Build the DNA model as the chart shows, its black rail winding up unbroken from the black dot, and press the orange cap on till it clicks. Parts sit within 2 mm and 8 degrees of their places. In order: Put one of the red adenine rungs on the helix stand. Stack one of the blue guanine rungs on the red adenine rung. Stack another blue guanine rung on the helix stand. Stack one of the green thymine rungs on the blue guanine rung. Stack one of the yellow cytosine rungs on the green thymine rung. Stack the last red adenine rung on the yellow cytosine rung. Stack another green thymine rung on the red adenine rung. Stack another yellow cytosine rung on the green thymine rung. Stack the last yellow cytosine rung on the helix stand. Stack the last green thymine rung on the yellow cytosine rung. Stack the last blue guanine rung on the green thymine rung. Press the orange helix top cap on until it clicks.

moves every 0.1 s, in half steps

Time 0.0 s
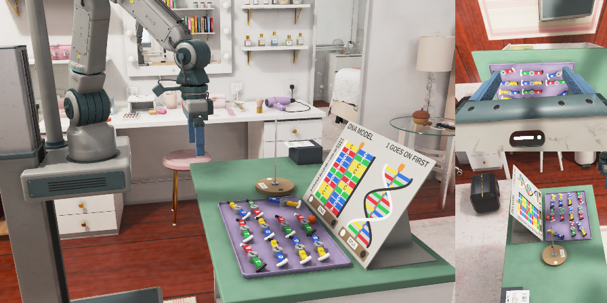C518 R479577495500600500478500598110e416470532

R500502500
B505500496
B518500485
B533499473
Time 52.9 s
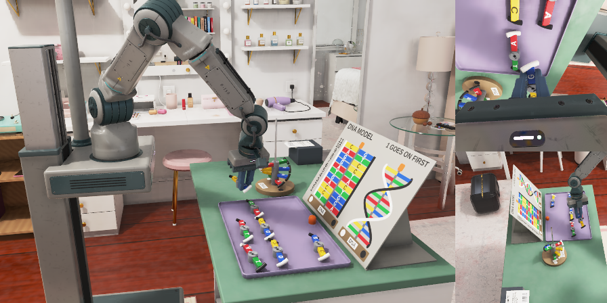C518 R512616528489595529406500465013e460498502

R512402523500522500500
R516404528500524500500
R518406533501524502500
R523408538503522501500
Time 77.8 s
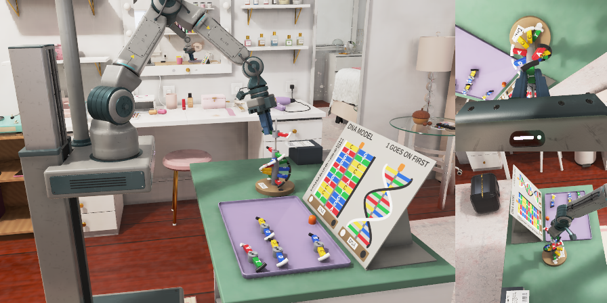C518 R537595586524595480563500578013e452487603

R497562499
R498544501
R498528501
R500518500
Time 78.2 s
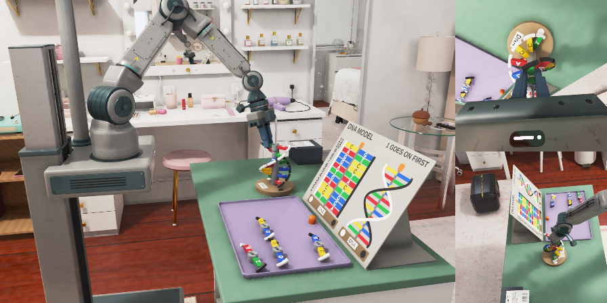C518 R537605586524595480562500578013e457491605

R499510498
hold
hold
R498504501500500500513
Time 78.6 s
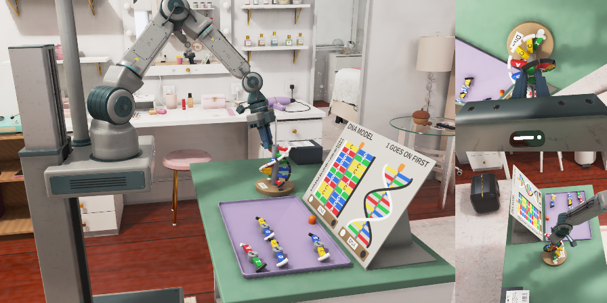C518 R537605586525595480562500578014e457492605

R498502501
R501500502
hold
hold
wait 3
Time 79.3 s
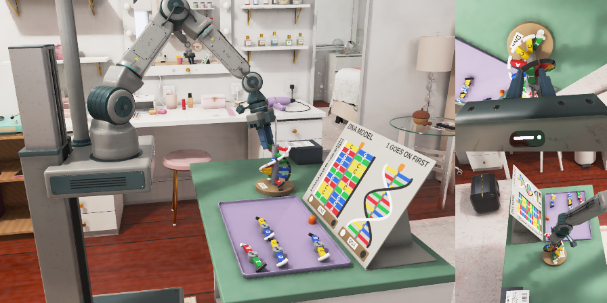C518 R537605586525595480562500578026e457492605

R500474500
R496446495
R477434475500506500500e454460483
R458442452501512502500e449458476
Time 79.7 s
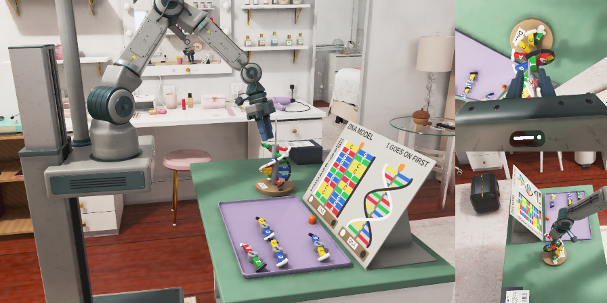C518 R536598585525595480563500578026e451487603

R456472425501516502500
R460504404500518500500
R469526394500520500500
R473534394498522501500
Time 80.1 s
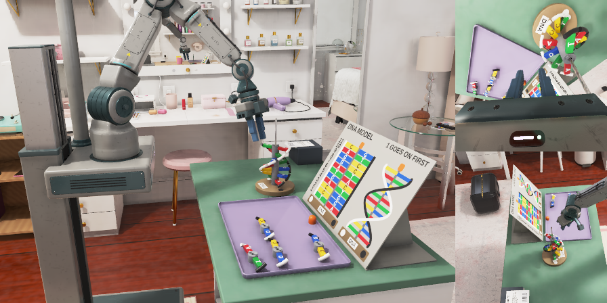C518 R526594565521595478573499568026e449481596

R478540396498520501500
R483542397500520500500
R486544395500520500500
R489544396500520500500
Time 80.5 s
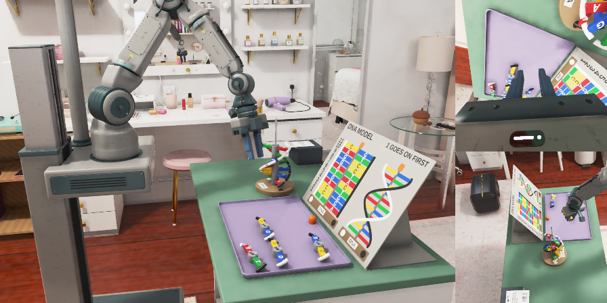C518 R522602542517595474583500556026e459483587

R492544397500520500500
R495544396500520500500
R502542395499520498500
R506542396499520498500
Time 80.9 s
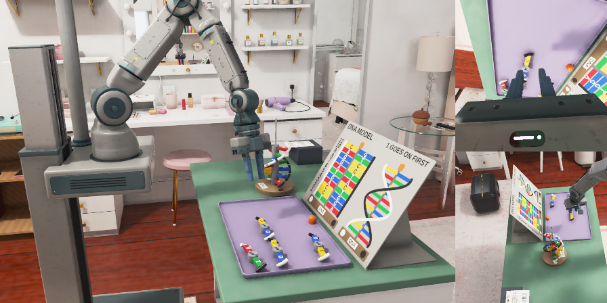C518 R521612520513595472590500543026e472488574

R509542397500520500500
R512540395500520500500
R519538395500520500500
R522536397500520500500
